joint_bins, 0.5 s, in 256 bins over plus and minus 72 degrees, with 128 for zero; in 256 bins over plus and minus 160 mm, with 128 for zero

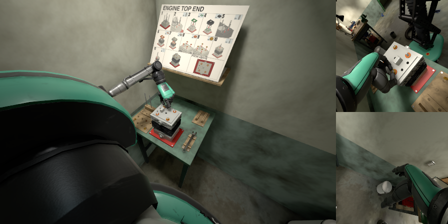R joints 18 73 28 112 78 -103 14, 378 -440 493, 0 0 -100, 100 0 0, 96, tips 15 -12 123, 21 106 124, 4 106 125, -13 107 122, -28 104 102. L joints 30 58 -20 74 97 -101 -99, 412 406 189, 1 0 -100, 19 98 0, 1, tips 18 -34 106, 18 -58 108, 7 -44 64, -9 -41 57, -21 -41 52. Torso joints 405. Base. Head 43 45. Camera 64 55 641, 51 48 -71, 68 -73 -1

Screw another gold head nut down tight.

128 128 128 128 128 128 128 255 128 128 128 128 128 128 128 128 128 128 128 128 128 128 128 133 125 124 124 125 121 119 0 128 128 128 128 128 128 128 127 127 128 126 126 128 128 128 128 128 128 128 128 128
